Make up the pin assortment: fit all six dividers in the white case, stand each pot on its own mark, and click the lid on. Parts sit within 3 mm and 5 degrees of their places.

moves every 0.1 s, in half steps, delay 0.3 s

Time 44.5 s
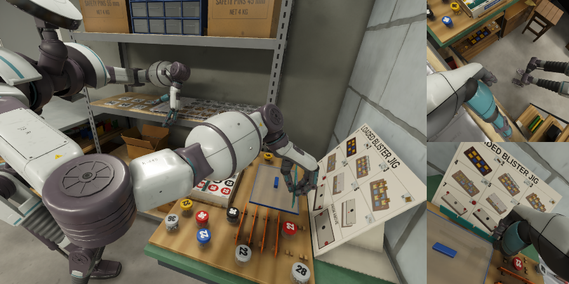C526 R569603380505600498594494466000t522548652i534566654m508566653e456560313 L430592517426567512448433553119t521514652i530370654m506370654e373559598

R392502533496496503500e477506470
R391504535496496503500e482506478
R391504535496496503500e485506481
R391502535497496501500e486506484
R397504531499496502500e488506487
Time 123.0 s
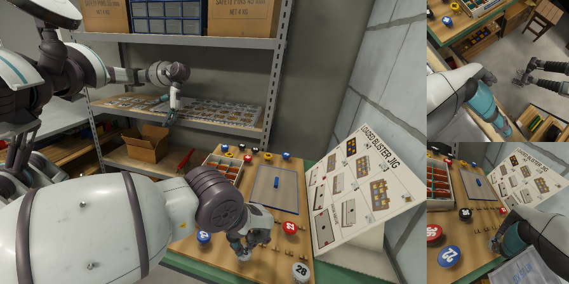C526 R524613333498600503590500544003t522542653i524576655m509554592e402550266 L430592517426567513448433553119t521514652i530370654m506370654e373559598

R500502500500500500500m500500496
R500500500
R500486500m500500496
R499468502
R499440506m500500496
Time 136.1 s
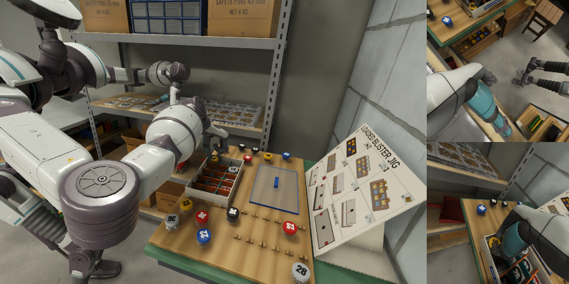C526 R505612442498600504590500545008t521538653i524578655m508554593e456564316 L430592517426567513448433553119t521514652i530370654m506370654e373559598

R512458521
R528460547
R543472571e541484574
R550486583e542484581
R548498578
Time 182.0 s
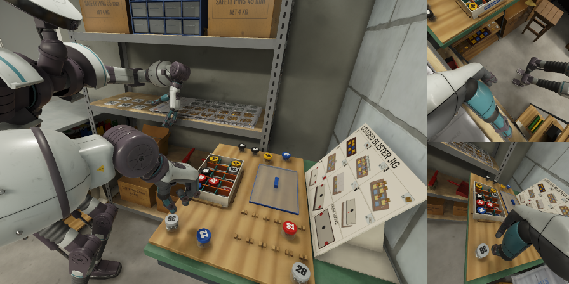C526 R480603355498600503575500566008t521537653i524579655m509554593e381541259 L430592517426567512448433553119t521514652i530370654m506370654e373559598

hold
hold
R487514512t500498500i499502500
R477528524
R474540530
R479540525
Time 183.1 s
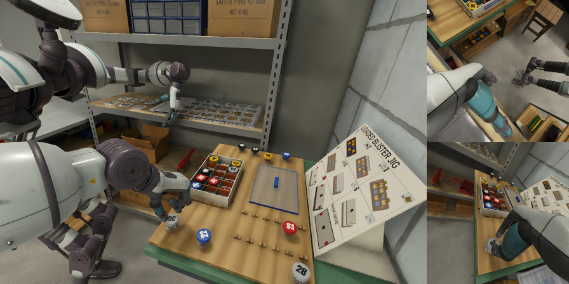C526 R475611357497600503575500566011t521536653i523581655m509554593e378542258 L430592517426567513448433553119t521514652i530370654m506370654e373559598

hold
Rt500503500i500497500
Rt500504500i501495500
hold
Rt500504500i501494500
Rt500503500i501494500
Rt500503500
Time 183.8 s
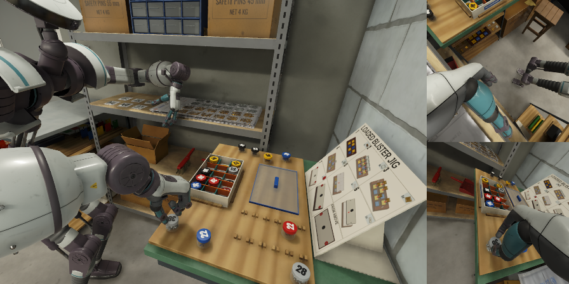C526 R475613357497600503575500566009t521537653i523579655m509554593e378542258 L430592517426567513448433553119t521514652i530370654m506370654e373559598

Rt500499500i501494500
Rt500502500i500497499
Rt501505499i501494498m500500498
Rt501510497i501491496m500499496
hold
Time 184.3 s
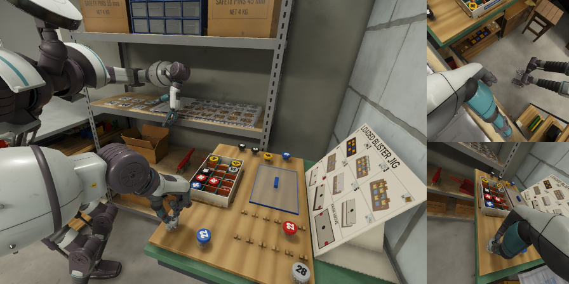C526 R475613357498600503575500566004t521540653i524573656m509554593e378542258 L430592517426567513448433553119t521514652i530370654m506370654e373559598

Rm500500496
Rm500500496
Rm500500496
R500494500
R500478500m500500496
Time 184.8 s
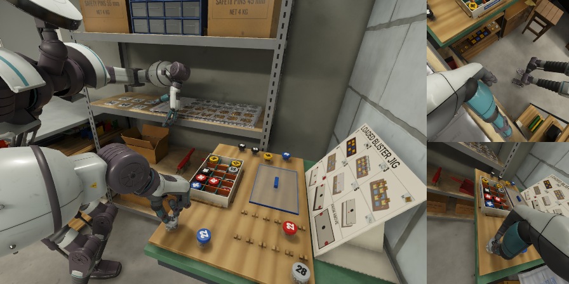C526 R475613357497600503575500566004t521539653i524573655m509553589e378542258 L430592517426567513448433553119t521514652i530370654m506370654e373559598

R501454503t500508498i501492498m500500496
R503432508t500505499i501495499m500500496
R511428532500502500500t500504499m500501498
R522444567500506500500i501496499m500501500e572504518
R531468594499510502500t500505499m500501502e606520530
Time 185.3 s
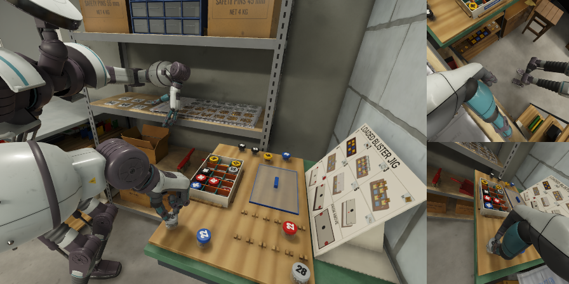C526 R475609358497600503575500566004t521539653i524573655m509554583e378541258 L430592517426567513448433553119t521514652i530370654m506370654e373559598

R537486606500512500500e615522537
R538500608500512500500i500495498
R536500607501512498500t501506498i501494498m500500499
R536500607500512500500t501507498i501493498
R534500606500512500500t501508498i501492498m500501497
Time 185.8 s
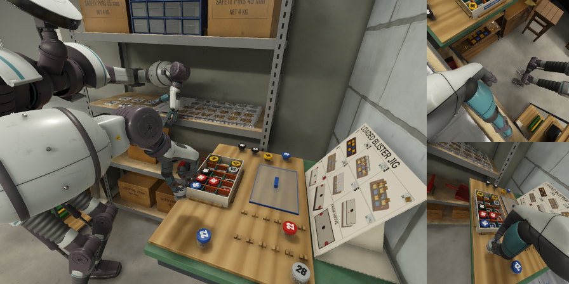C526 R481597374497600503579501561004t521539653i524573655m509555582e395544263 L430592517426567513448433553119t521514652i530370654m506370654e373559598

R536500607501510498500t501509498i501491497e611520578
R536500607499512497500t501510498m500501498
R535500605499512497500
R532500601501512498500m500500499
R530502589501508498500
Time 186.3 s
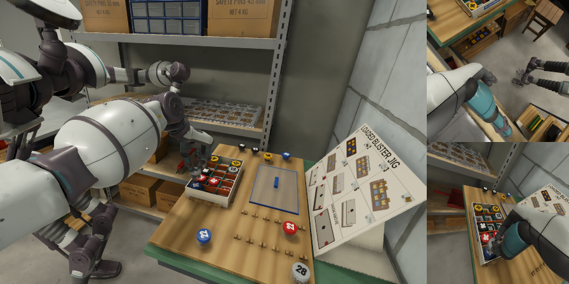C526 R490597401497600503585501553005t521539653i524573655m509556580e425551279 L430592517426567513448433553119t521514652i530370654m506370654e373559598

R526504578500506500500e561508571
R521510562t500508498i501492498
R513516545501502498500t500507498i501493498
R507520526t500508498i501492498
R504508511t501505498i501495498
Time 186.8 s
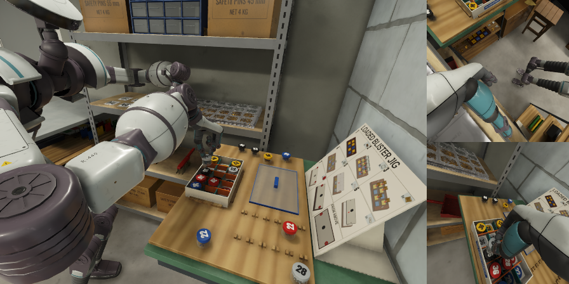C526 R499598424497600503589501545005t521539653i524573655m509556579e447555299 L430592517426567513448433553119t521514652i530370654m506370654e373559598

Rt501504499i501496499m500499502
Rm500499503
R500500500m500499504
R500504500t500504499
R502520501
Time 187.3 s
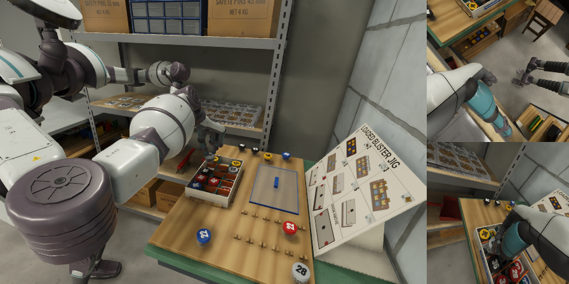C526 R501601431498600503590500544005t521539653i524573655m509556579e451557305 L430592517426567513448433553119t521514652i530370654m506370654e373559598

R502536501
R502546501
R500542500e496516500
R500534500
R498524499
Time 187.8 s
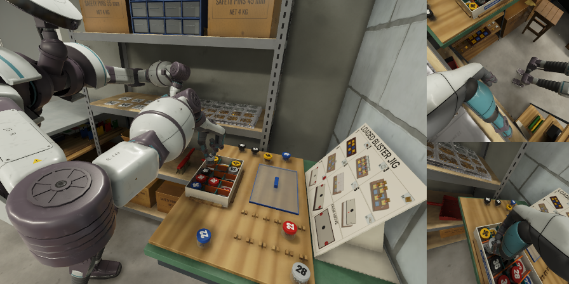C526 R501604431498600504590500544004t522539653i524573655m509555583e450559305 L430592517426567512448433553119t521514652i530370654m506370654e373559598

R500514500
R500504500
R500500500
hold
hold
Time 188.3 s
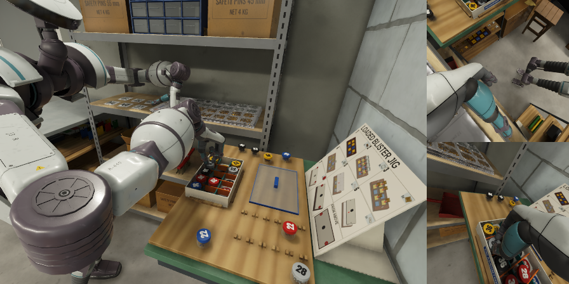C526 R501612431498600504590500544004t522539653i524573655m509555583e449563305 L430592517426567513448433553119t521514652i530370654m506370654e373559598

Ri500497499m500500502
Rt500502499i500500499m500499504
Rt500499500i499504500m500500506
Ri499505500m499501505
Rt500498500i499505500m499502504
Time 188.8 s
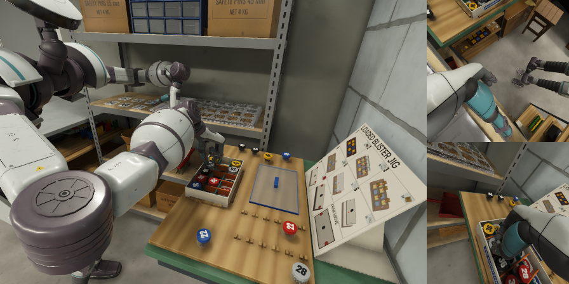C526 R501612431498600504590500544004t522539653i524573655m509554584e449563305 L430592517426567513448433553119t521514652i530370654m506370654e373559598

Rm500500503
Ri500501500m500500502
Rm500499502
hold
hold
R500498500
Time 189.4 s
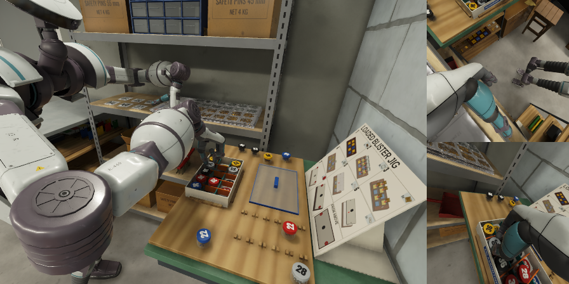C526 R501612431498600504590500544008t521538653i523579655m508555592e449563305 L430592517426567513448433553119t521514652i530370654m506370654e373559598

R500496500
R502484501
R506466505
R522454522
R547460548e541478552
R569474572e554480576
R581488583
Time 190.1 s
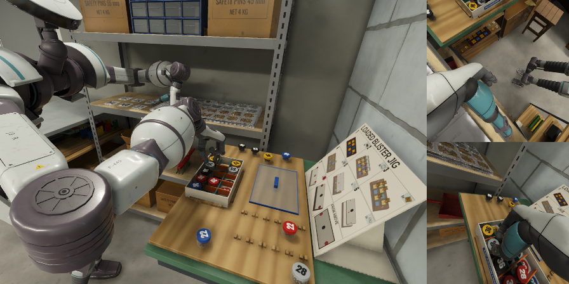C526 R502609431498600504590500544008t521538653i523579655m508554593e450561305 L430592517426567513448433553119t521514652i530370654m506370654e373559598

R582498586
R581502583
R580502582
R581502580e536494594
R576502576e531488589
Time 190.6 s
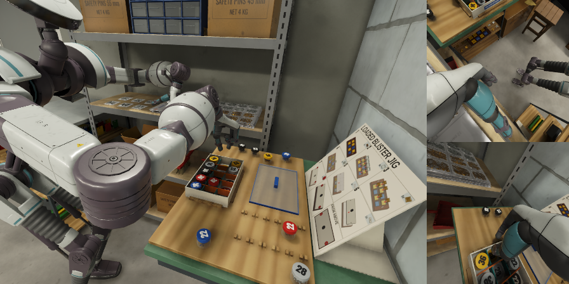C526 R518603447497600503590501544008t521538653i523578655m508554593e462558323 L430592518426567513448433553119t521514652i530370654m506370654e373559598

R567502567
R555502555
R544502542
R530500529
hold
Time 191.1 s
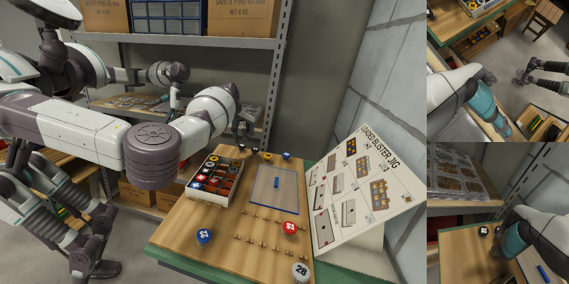C526 R538603466497600503590501545008t521538653i523578655m508554593e471556346 L430592518426567513448433553119t521514652i530370654m506370654e373559598

hold
R501500498
hold
R498502504t500498500i500502500
R492514516
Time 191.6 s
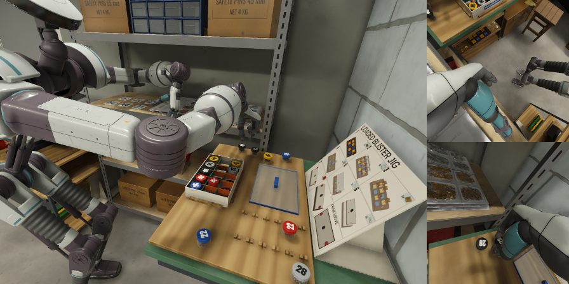C526 R544603473498600503590501544008t521538653i523578655m508554593e473557355 L430592517426567513448433553119t521514652i530370654m506370654e373559598

R486528529
R483540534
R486540529
R491536518
R497528505e498508504
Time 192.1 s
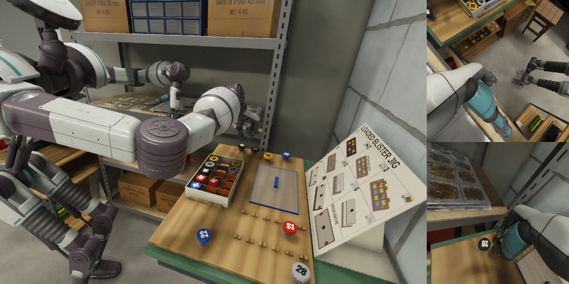C526 R543606475498600504590500544011t521536653i524580655m508554593e473558357 L430592517426567513448433553119t521514652i530370654m506370654e373559598

R500518500
hold
hold
hold
Rt500501501i500498500
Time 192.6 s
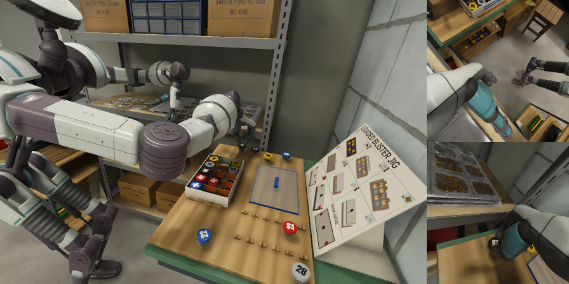C526 R541613479498600504590500544011t521536653i524580655m508554593e473562360 L430592517427567513448433553119t521514652i530370654m506370654e373559598

Rt500504500i500495500
hold
Rt500506500i500494500
Ri501494500
Rt500504500i501494500
Rt500499500i501494500
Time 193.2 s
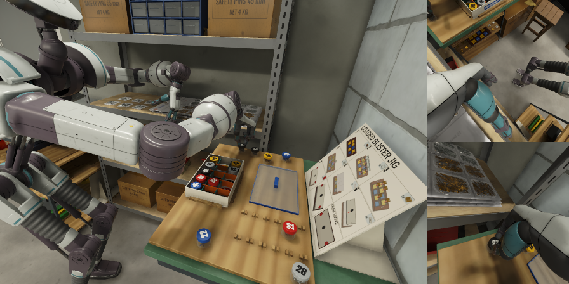C526 R541613479498600504590500544006t521539653i523577655m508554593e473562360 L430592517426567513448433553119t521514652i530370654m506370654e373559598

Rt500504499i500496499
Rt501508498i501493497m500500497
Rt501512497i502490496m500499496
hold
Rm500500496
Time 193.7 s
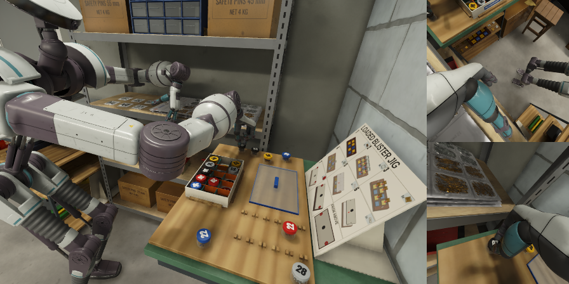C526 R541613480498600504590500544003t521539654i524572656m508554593e473562360 L430592517426567513448433553119t521514652i530370654m506370654e373559598

Rm500500496
Rm500500496
R500502500m500500496
R500486500
R499466497m500500496
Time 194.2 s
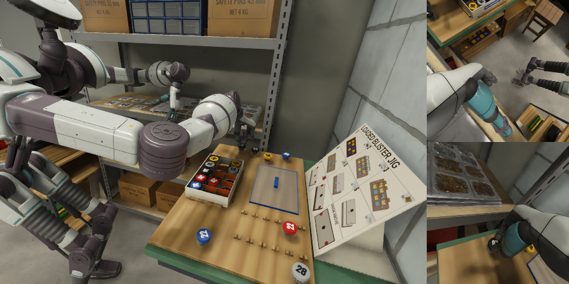C526 R541613479498600504590500544003t521540654i524573655m508554586e473562360 L430592517426567513448433553119t521514652i530370654m506370654e373559598

R496438489t501508498i501493498m501500496
R487424476t501506498i500495498m500501498e504462475
R473432446m500501500e497464443
R459458417m500501502e487480411
R453486394t501507498i501494498e476496392
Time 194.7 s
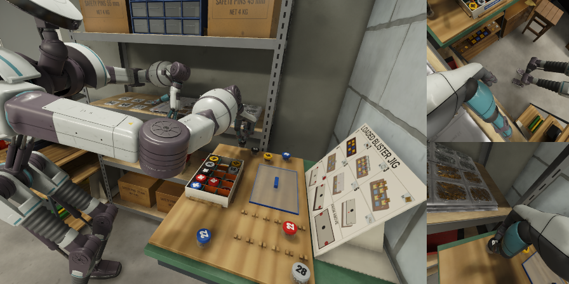C526 R541605478498600504590500544003t521540654i525573655m509554580e473559359 L430592517426567512448433553119t521514652i530370654m506370654e373559598

R452494391i501492498e468502390
R450500390t501509498m500500499e461504391
R448502394i502490498m500500498e457502394
R449502392t501510498i502490497e452500395
R449502392t501511497i502489496m500501498e446498397
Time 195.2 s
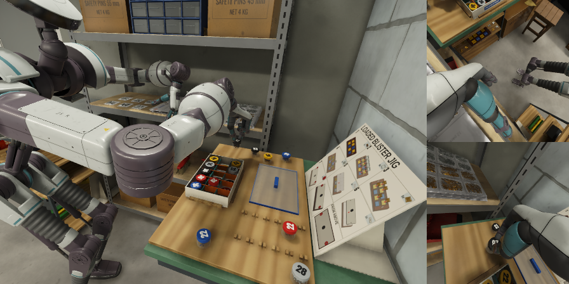C526 R530597456499600504590499544004t521540653i524574655m509555582e469555337 L430592517427567512448433553119t521514652i530370654m506370654e372559598

R450500394e442498402
R452502400e441496408
R459506412e444496420
R466510425e447500431
R474516445e458502450
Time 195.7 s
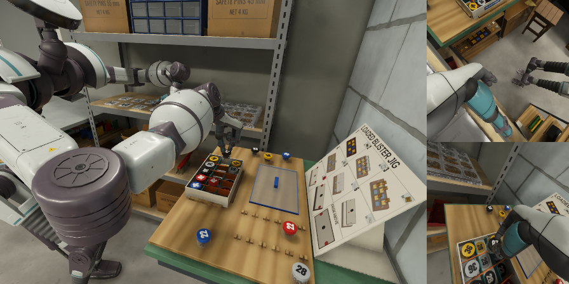C526 R516597430499600504590499544004t521540654i524573655m509556579e455555311 L430592517426567512448433553119t521514652i530370654m506370654e372558598

R481520462t501508498i501492498
R492514480t501506499i501495499m500499501
Rm500499502
R500502500499500502500m500499503
Rm500499503
